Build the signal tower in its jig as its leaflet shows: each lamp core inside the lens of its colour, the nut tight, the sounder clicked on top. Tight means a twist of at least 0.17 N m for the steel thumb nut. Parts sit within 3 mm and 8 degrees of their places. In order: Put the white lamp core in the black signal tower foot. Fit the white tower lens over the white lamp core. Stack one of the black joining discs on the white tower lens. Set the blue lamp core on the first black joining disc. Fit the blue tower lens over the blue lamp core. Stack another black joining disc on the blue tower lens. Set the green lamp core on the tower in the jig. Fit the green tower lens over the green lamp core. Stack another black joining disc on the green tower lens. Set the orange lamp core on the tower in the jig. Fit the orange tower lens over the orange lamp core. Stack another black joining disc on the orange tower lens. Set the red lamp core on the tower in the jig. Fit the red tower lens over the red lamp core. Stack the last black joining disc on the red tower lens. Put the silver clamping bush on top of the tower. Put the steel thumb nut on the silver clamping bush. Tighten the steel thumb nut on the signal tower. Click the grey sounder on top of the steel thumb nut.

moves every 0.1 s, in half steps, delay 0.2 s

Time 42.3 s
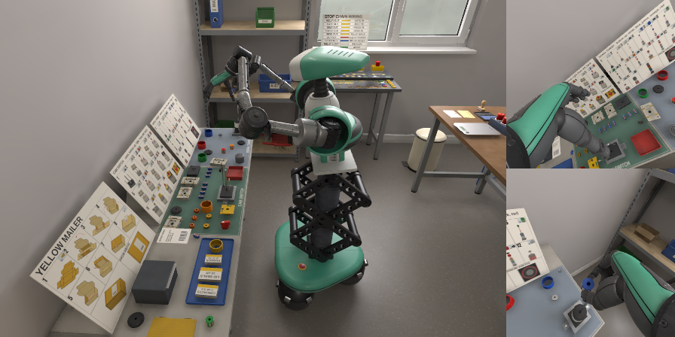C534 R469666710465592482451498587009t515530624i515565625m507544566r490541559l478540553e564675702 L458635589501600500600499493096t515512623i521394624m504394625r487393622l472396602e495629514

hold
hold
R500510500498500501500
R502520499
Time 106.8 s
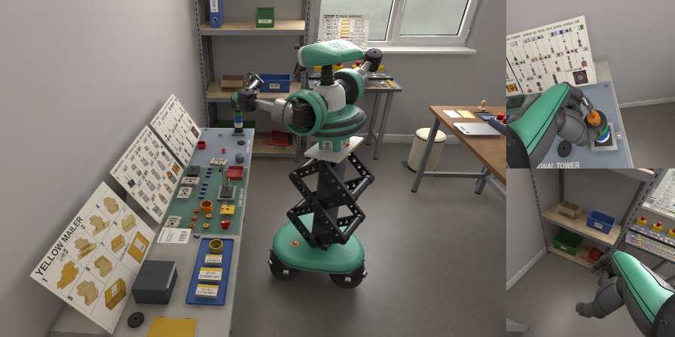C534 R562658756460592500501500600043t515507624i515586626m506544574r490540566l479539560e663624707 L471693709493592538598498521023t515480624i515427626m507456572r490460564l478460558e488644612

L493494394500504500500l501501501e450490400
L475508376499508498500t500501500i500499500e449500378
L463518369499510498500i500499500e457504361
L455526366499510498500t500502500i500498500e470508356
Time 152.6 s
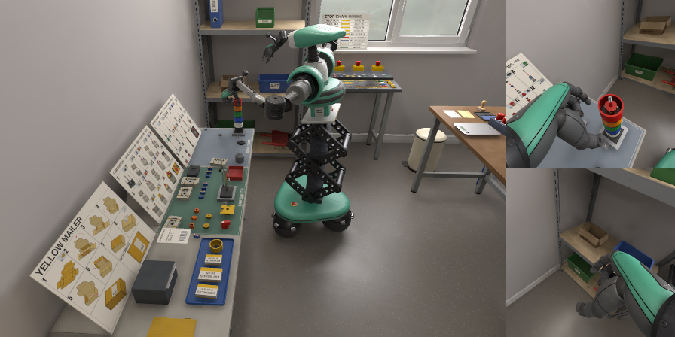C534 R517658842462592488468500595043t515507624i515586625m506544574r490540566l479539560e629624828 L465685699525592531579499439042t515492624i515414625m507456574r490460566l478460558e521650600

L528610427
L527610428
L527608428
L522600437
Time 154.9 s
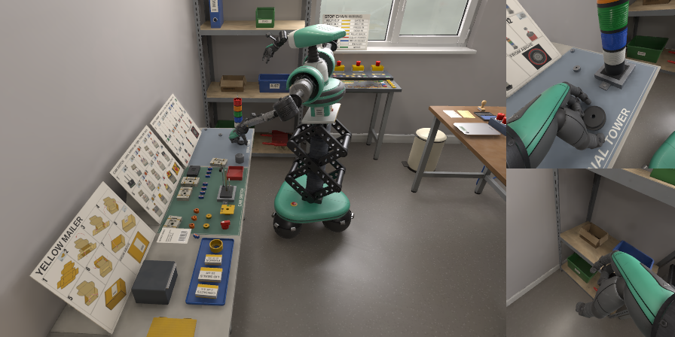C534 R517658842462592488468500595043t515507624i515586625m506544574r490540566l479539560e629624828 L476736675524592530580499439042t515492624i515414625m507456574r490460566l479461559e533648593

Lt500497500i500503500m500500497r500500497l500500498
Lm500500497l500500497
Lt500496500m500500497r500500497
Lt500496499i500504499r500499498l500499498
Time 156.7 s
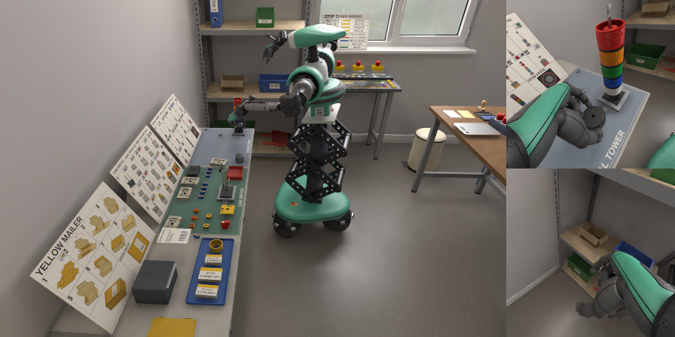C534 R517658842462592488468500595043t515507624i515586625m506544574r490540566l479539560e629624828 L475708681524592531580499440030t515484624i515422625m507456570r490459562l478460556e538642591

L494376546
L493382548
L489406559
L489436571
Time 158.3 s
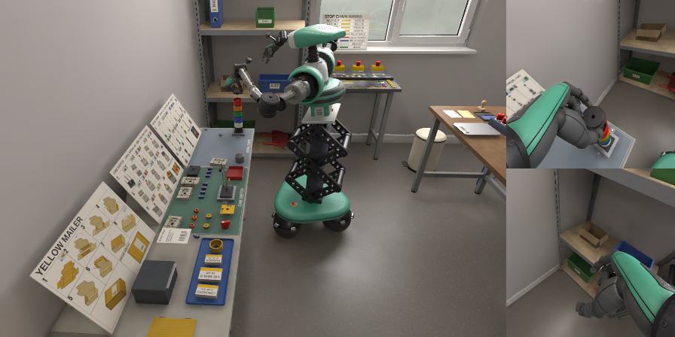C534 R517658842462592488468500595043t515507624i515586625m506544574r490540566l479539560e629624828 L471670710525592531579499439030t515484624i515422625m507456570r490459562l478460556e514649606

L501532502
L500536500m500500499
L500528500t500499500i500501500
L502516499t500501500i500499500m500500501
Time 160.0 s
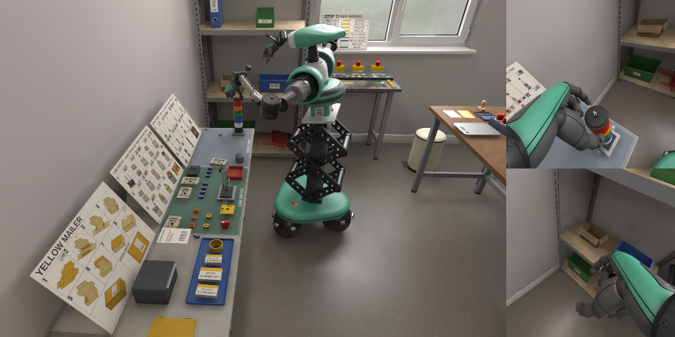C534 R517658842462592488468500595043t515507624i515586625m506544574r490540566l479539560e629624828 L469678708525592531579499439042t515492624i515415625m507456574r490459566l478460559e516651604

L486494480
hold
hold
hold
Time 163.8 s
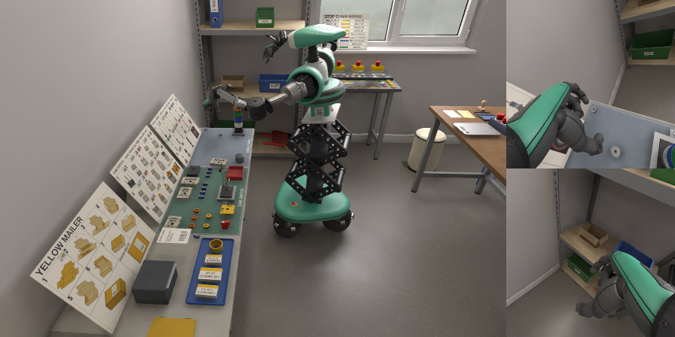C534 R517658842462592488468500595043t515507624i515586625m506544574r490540566l479539560e629624828 L434706713513599511567500426041t515492619i515417615m506456574r490459566l479461560e499662627

L463536516495504507500t500497500i500503499m500500497r500500497l500500498
L466536517495504507500t501496496i501505498m501500500r500501500l501500500
L465536515495506507500i501504497m500500501r500500501l500500501
L465536515495506507500i501503498
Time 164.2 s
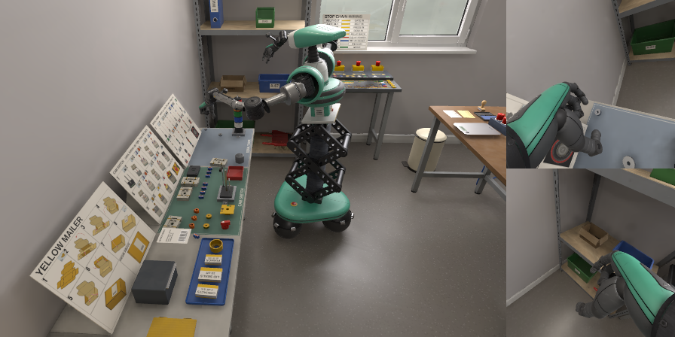C534 R517658842462592488468500595043t515507624i515586625m506544574r490540566l479539560e629624828 L427714716509599507564499423034t515487612i515420611m506456574r490459566l479461559e496665635

L463536516496506509500t501497498i501504499
L466536517496506509500t501495500i501505500
L471544514495506507500i500504500
L477548512496504506500t500496500
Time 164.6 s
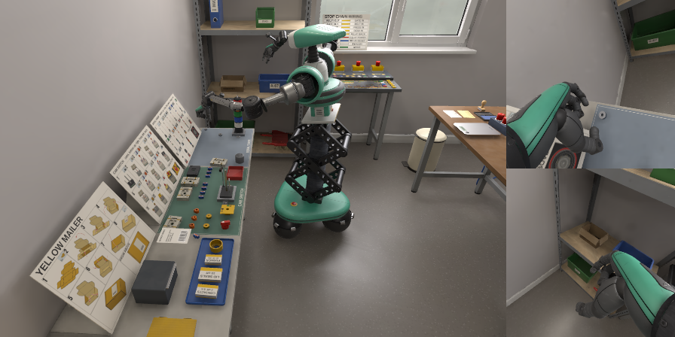C534 R517658842462592488468500595043t515507624i515586625m506544574r490540566l479539560e629624828 L419722720504600502560499420027t516483607i517426608m506456574r490460566l478461560e494667645

L487536505
Lt499502500i500501500
Lt500501499i500502499m500500498r500500498l501500498
Lt500501500i500501500m501500500r499500500l501500500
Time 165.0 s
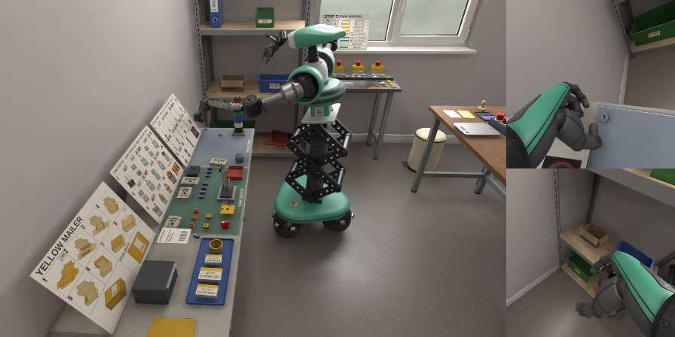C534 R517658842463592488468500595043t515507624i515586626m506544574r490540566l479539560e629624828 L414731722501600500558499418020t517477607i517429608m506456574r490460566l478461560e494670654

Lt500498499i500502499m500500499r500500499l501500499
Lt500498500i500501500m500500498r500500498l500500498
L501502502i500499500m500500501r500500501l500500501
L508522507r500500501l500500501
L515542512e504512504
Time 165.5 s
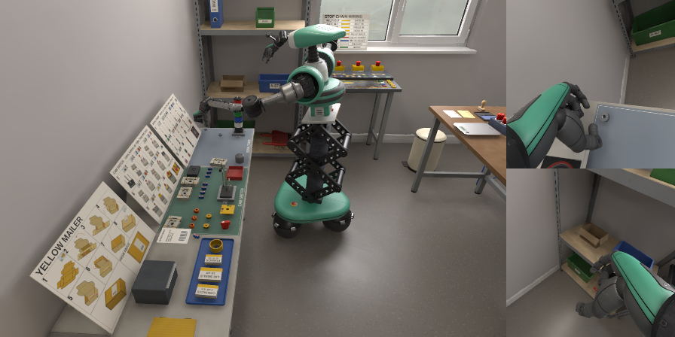C534 R517658842462592488468500595043t515507624i515586625m506544574r490540566l479539560e629624828 L414731722500600500558500418018t516477606i517432607m506456573r490460565l479461558e494670653

L513554509e505514509
L506548504
L503530501
hold
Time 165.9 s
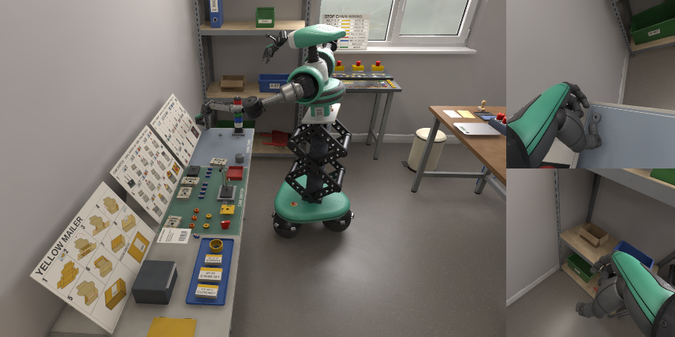C534 R517658842462592488468500595043t515507624i515586626m506544574r490540566l479539560e629624828 L416738724500600500558500418018t516476606i517430607m506456574r490460566l479461559e494672655

Li500499501
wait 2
Lt501495500i500505500
Lt501489500i501510500
Lt500498500i500501500m500500499
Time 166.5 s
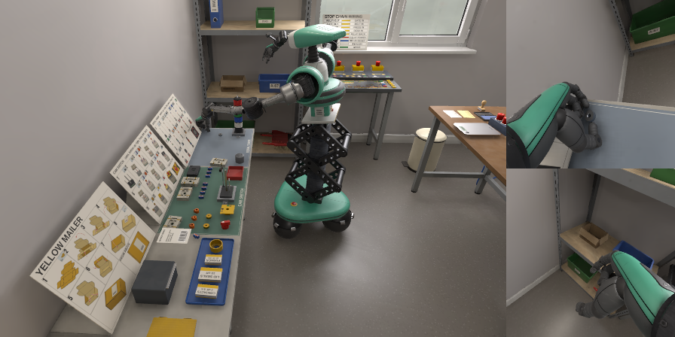C534 R517658842462592488468500595043t515507624i515586625m506544574r490540566l479539560e629624828 L416741724500600500558500418018t516476606i517430607m506456574r490460566l479461559e495673656

Lt500499499i500501499m500500497r500500497l500500498
Lt500500499i500500499
Lm500500497r500500497l501500497
Lm500500497r500500497
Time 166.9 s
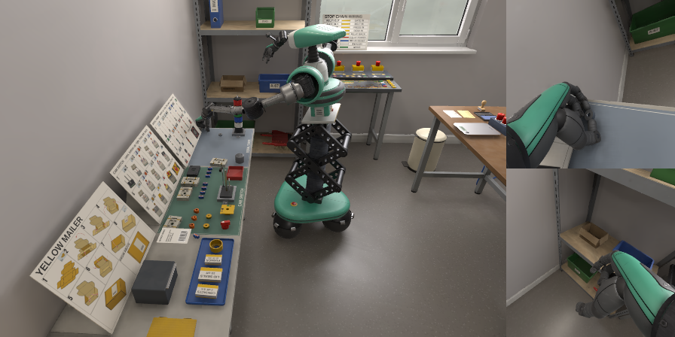C534 R517658842462592488468500595043t515507624i515586626m506544574r490540566l479539560e629624828 L416741724500600500558500418010t517470606i518435607m506456574r490460566l479461559e495673656

Lt500498500i500502500m500500497r500500497l501499498
Lm500500497l500499498
Lt501498500m500500497r500499498
Li500502500l500499498
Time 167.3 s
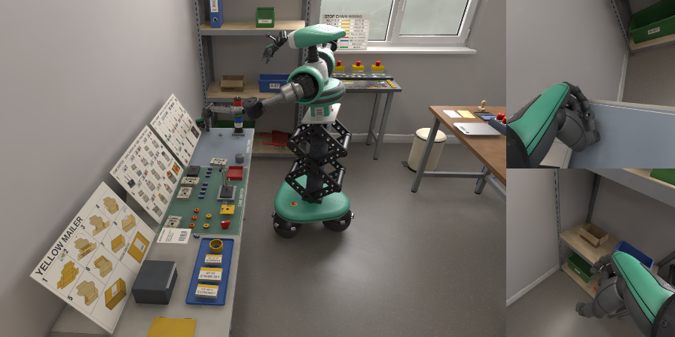C534 R517658842462592488468500595043t515507624i515586625m506544574r490540566l479539560e629624828 L416742724500600500558500418008t517469606i518437606m507456569r490460561l479460555e495673656

L500498500
L500486500
L502468499t500498499i501503499
L507436496t500497499
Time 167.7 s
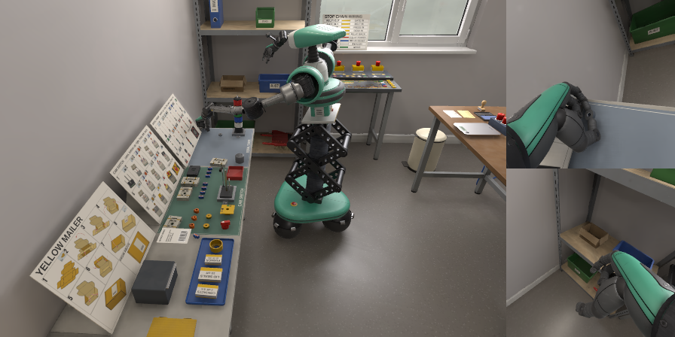C534 R517658842462592488468500595043t515507624i515586626m506544574r490540566l479539560e629624828 L416741724500600500558500418007t518469606i518437607m507456566r490459559l479459553e495673656

L515408495500502500500
L536386491500504500500
L555378485i500503499
L573380481499506498500e510454419
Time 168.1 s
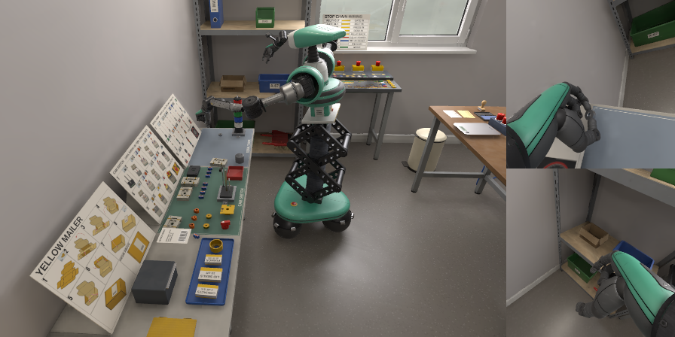C534 R517658842462592488468500595043t515507624i515586626m506544574r490540566l479539560e629624828 L418728723500600500557500418007t518468606i518437607m507456566r490459559l479459553e494669650

L581382479499506498500e514454426
L589390477501506497500e519458430
L594394477501506497500e523462435
L597398475500506496500
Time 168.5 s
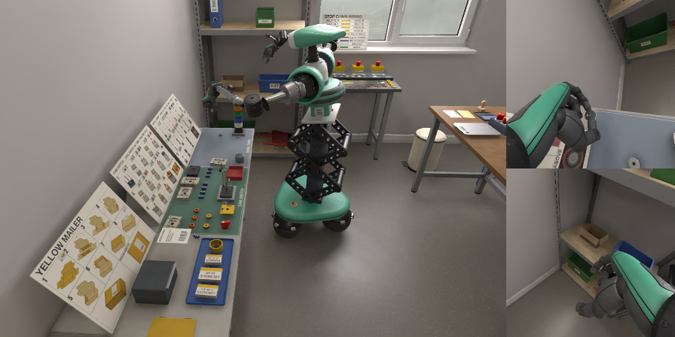C534 R517658842462592488468500595043t515507624i515586626m506544574r490540566l479539560e629624828 L433704720499600500554500416007t518468606i518438607m507456566r490459559l479459553e496661634

L600400476498506496500
L604408475499506498500
L605418474499506498500
L597446475
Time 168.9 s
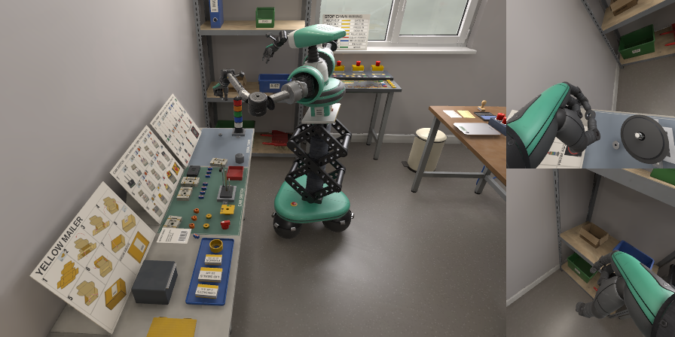C534 R517658842462592488468500595043t515507624i515586626m506544574r490540566l479539560e629624828 L449686716500600501552501414007t518468606i518438607m507456566r490459559l479459553e501654622

L581474479
L550494488
hold
L503500501
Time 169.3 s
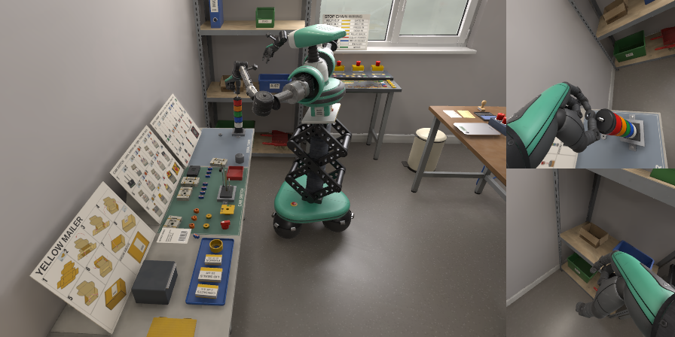C534 R517658842462592488468500595043t515507624i515586626m506544574r490540566l479539560e629624828 L470674710500600501550501413007t518468606i518438607m507456566r490459559l479459553e507650613

hold
hold
L502506499503502501500
L504512498504502503500
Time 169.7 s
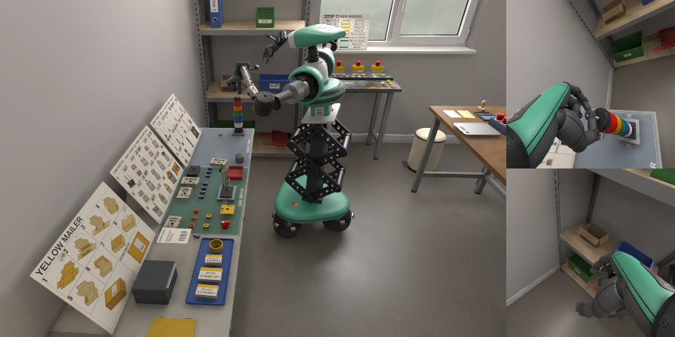C534 R517658842463592488468500595043t515507624i515586625m506544574r490540566l479539560e629624828 L471674710501600500550500413007t518468606i518438607m507456566r490459559l479459553e508649612

L501518497502500504500
L499518498
L500520500
L500520500t499498499i500502499
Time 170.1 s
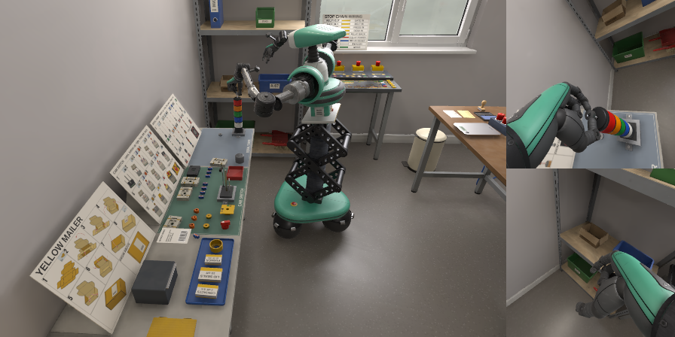C534 R517658842462592488468500595043t515507624i515586626m506544574r490540566l479539560e629624828 L471676710499600502549502413007t518468606i518438607m507456566r490459559l479459553e509650610

L500516500t500499500i500501500
L502510499t500501500i500499500
Li500499500
Lt500503500i500498499
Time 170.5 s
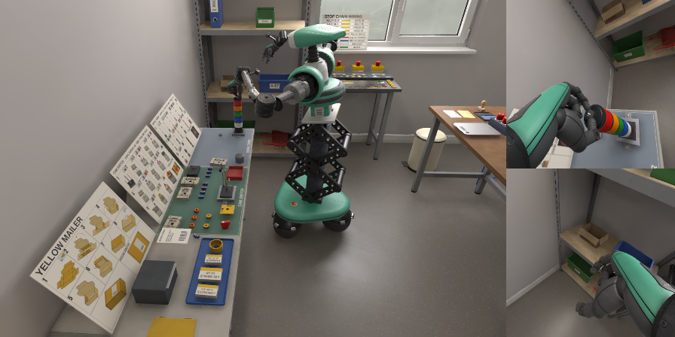C534 R517658842462592488468500595043t515507624i515586625m506544574r490540566l479539560e629624828 L471680710499600502549502413007t517468606i518437607m507456566r490459559l479459553e510651610

L500500500t500503500i500497500
Lt499506501i499494500m500500501r500500501l500500501
Lt499505500m500500504r500501503l500502503
Lm500500506r500501505
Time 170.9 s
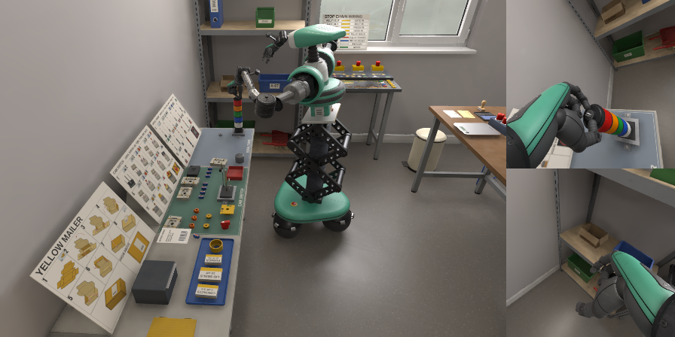C534 R517658842462592488468500595043t515507624i515586625m506544574r490540566l479539560e629624828 L471680710499600502549502413012t518472606i518434607m507456566r490459559l479459553e510651610

Lm500500506l500502503
L500488500l501501502
L500468500r500500502e496486502
L500452500l500500502
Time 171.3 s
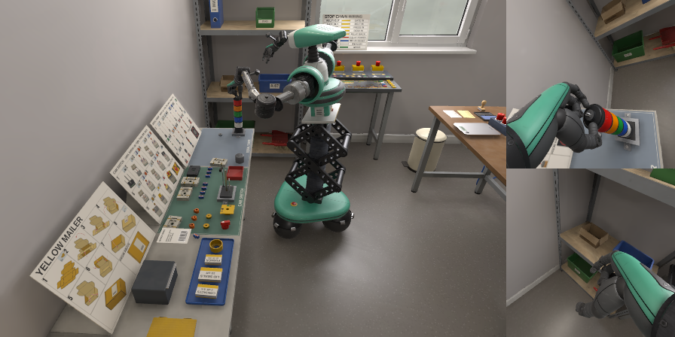C534 R517658842462592488468500595043t515507624i515586626m506544574r490540566l479539560e629624828 L471680710499600502549502413018t517476606i517430607m507457573r490460564l478461557e510651610

L500446500m500500501
L501458502
L500476500l500499501
hold
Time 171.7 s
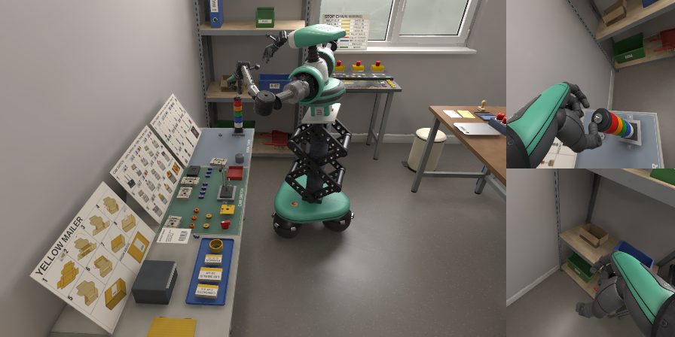C534 R517658842462592488468500595043t515507624i515586626m506544574r490540566l479539560e629624828 L471671710499600502549502413018t517476606i517430607m507456574r491460566l478462559e509648611

hold
L500500500
Li500500501
Lt501503504i500496506m499500504
Lt501511514i501485515m499497522
Lt501524517i503473516m498475542
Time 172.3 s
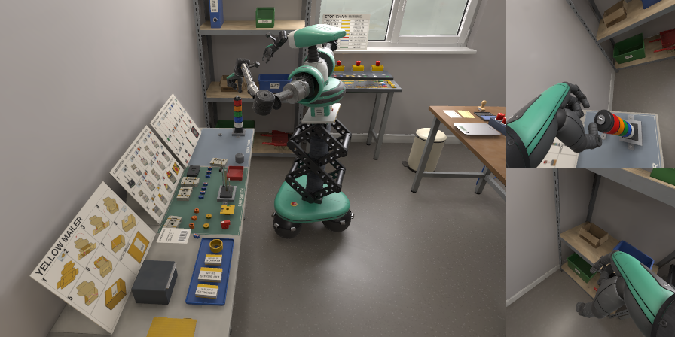C534 R517658842462592488468500595043t515507624i515586626m506544574r490540566l479539560e629624828 L471670710499600502549502413018t517476606i517430608m506456574r490460566l478461560e508648611

Lt499530513i503473510m500451544
Lt500525504i506481502m500442528
Lt498513499m502463508
Lt498505499i503497499m501481500
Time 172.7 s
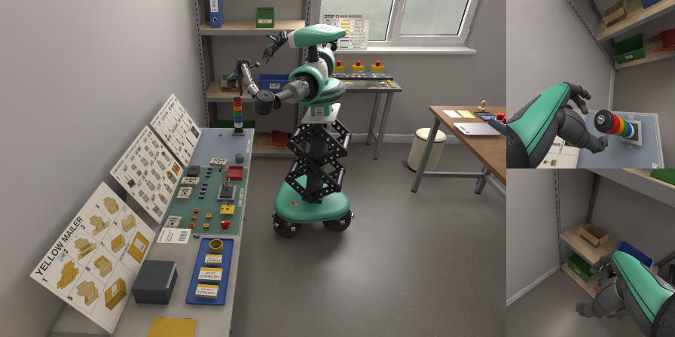C534 R517658842462592488468500595043t515507624i515586626m506544574r490540566l479539560e629624828 L471670710499600502549502413077t517503625i519399625m505424622r490460566l478461560e508648611

hold
hold
hold
L489516496i501499500m500501500
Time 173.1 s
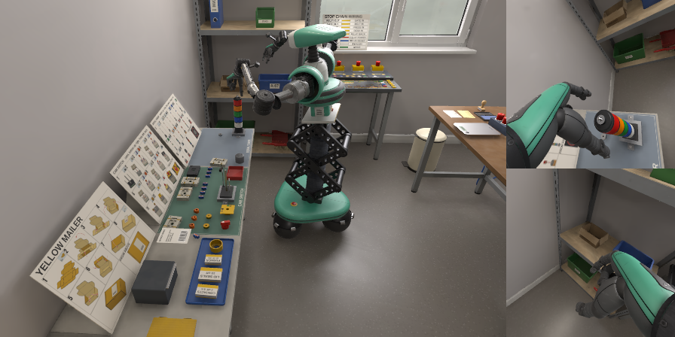C534 R517658842462592488468500595043t515507624i515586626m506544574r490540566l479539560e629624828 L471670710499600502549502413096t515512623i523396625m506395625r490460566l478461560e508648612

L481532494500502500500t500495501i501502500m500503500
L476542492t500493502i501500500m500502500
L476540492500502500500t500491502i500502500m500503500r500500498l501500498
L476540492500502500500t500497500i500504500m500505500r499500500l501500500
L476540492500502500500t500498500i500502500m500502500
